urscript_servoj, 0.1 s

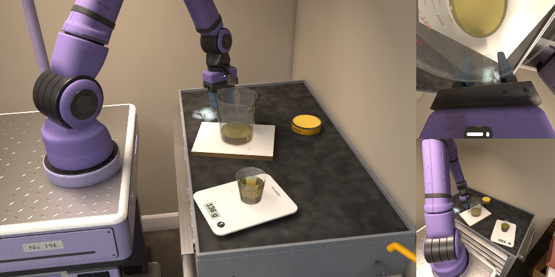R joints -43 31 -8 126 -10 25 110, 626 182 109, 6 -13 -99, -91 -41 0, 45. Camera 479 -1017 714, 7 85 -52, 99 -10 -4
servoj([-0.7449, 0.5370, -0.1418, 2.2076, -0.1699, 0.4367, 1.9202])
rq_move(133)

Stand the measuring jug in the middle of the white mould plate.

servoj([-0.7420, 0.5369, -0.1395, 2.2099, -0.1686, 0.4326, 1.9172])
rq_move(87)
